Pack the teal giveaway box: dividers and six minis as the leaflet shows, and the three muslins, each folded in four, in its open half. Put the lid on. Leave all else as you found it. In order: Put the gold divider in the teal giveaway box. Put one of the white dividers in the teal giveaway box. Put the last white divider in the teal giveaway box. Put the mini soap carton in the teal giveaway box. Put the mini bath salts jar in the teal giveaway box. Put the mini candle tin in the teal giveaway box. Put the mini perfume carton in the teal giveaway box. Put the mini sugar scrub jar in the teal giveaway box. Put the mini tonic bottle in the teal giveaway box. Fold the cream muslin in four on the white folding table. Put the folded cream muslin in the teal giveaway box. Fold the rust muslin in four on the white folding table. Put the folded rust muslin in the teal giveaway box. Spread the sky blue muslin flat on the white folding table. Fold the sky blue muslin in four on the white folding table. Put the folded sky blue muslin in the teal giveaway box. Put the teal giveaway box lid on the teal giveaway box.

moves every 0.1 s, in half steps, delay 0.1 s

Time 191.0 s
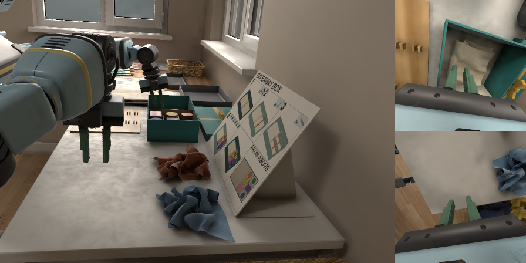C521 R453577411500600499599500514028e436540338 L469599578523597503596477513015e379548582

L501454499498500510503e523476489
L503448500498500513500
L504442499500500514504
L506442494500506514500
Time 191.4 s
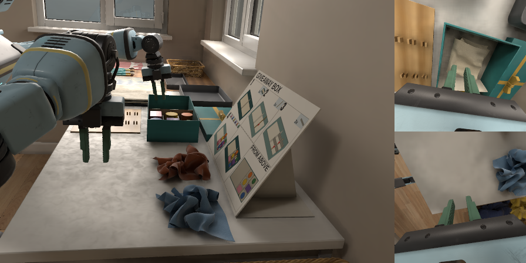C521 R453577411500600499599500514028e436540338 L470588578515599502598485513022e383544580

L507442490498510516505
L507444487498514516500
L509450486500516514500
L507462490500514508500
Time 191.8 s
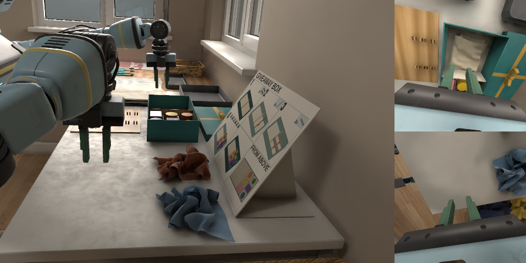C521 R453577411500600499599500514028e436540338 L471575576504600500600496505027e392539575

L504478493500508506500
L501490499
L501498499501502501503
L500500500
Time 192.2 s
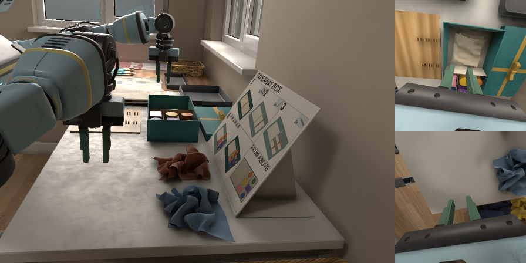C521 R453577411500600499599500514028e436540338 L472571575501600499600499500027e396536571

L500500500500500500500
hold
hold
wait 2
L499500496500504500500
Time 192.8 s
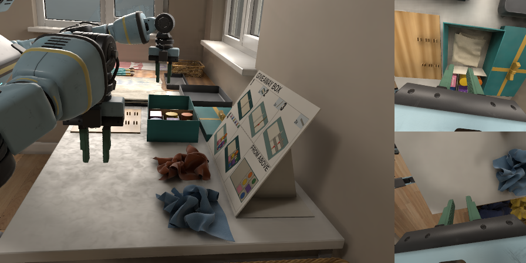C521 R453577411500600499599500514028e436540338 L472571575501600500600499500030e397536571

R501500501 L499500490500510500500
R504500504501500501500 L496500482500520500500e494494503
R506502506 L495502472500530500500
R506500506 L495500469500534500500
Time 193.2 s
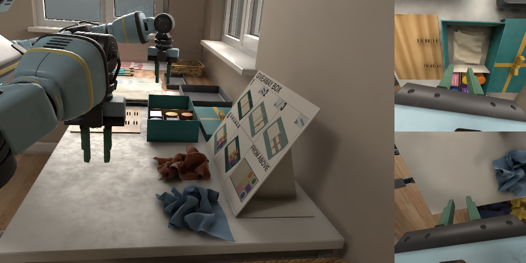C521 R453577411500600500599500514028e436540339 L471571572501600500599499489030e396535571

R507500507 L495500466500534500500
R507502507 L495500466500536500500
R507502507 L495500466500536500500
R507500507 L494500465500536500500
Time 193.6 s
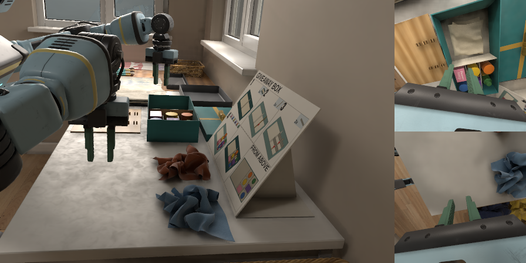C521 R455578413500600500599500514028e437541340 L471571565501600500593499463030e395535572

R507500507 L494500465500536500503
R507502507 L495500466500536500500
R507502507 L495500466499536501500
R507500507 L495500466499536501500e504492496
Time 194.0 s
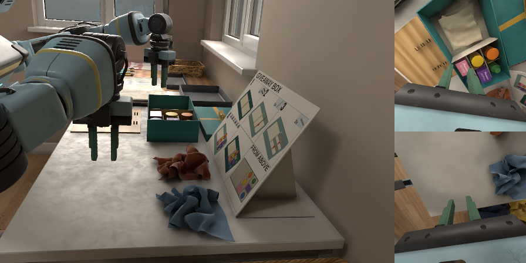C521 R456578414500600500599500514028e438541342 L469571557501600500580499440033e395536572

R507500507e501490504 L496500465500534500500
R507500507e501492504 L496500465500534500500
R507500507501500499503 L495502466500536500500
R508504509 L495502466500536500500
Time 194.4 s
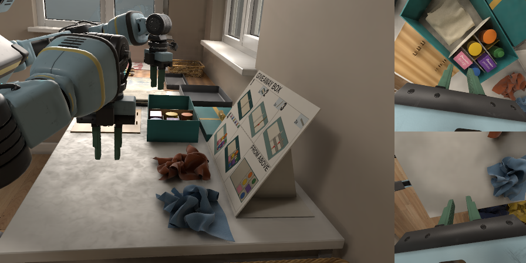C521 R457578416500600500599500514028e438540343 L469571551500600500564500423033e396535571

R510504510 L496502467500536500500
R511502512 L498502466500536500500
R511502512 L498504466500534500500
R512504513 L498504466500536500500
